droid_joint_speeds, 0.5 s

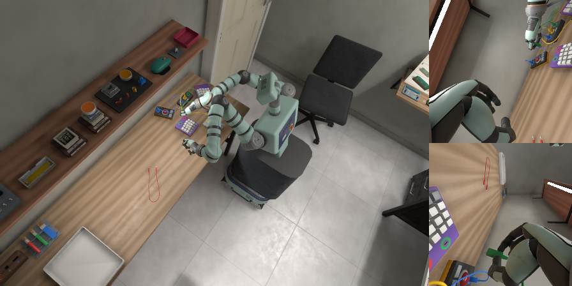R joints 124 8 -79 63 68 -47 19, 599 285 139, 68 10 -73, 6 98 19, 3, tips 15 28 90, 16 48 92, 6 38 53. L joints 146 30 87 123 -22 -139 -82, 394 513 242, 38 24 -89, -92 23 -33, 14, tips 14 -21 90, 14 -58 91, 5 -36 62. Torso joints 98. Base. Camera 35 1025 1533, 18 -44 -88, -82 -56 12

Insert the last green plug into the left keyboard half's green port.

[-0.20, -0.19, -0.16, -0.15, -0.44, 0.23, -0.15, 1.00, 0.000, 0.000, 0.000, 0.000, 0.000, 0.000, 0.000, 0.000, 0.000, -0.01, 0.00, 0.01, 0.01, 0.00, 0.00, -0.01, 0.82, 0.000, 0.000, 0.000, 0.000, 0.000, 0.000, 0.000, 0.000, 0.000, 0.002, 0.000, 0.000, 0.000]
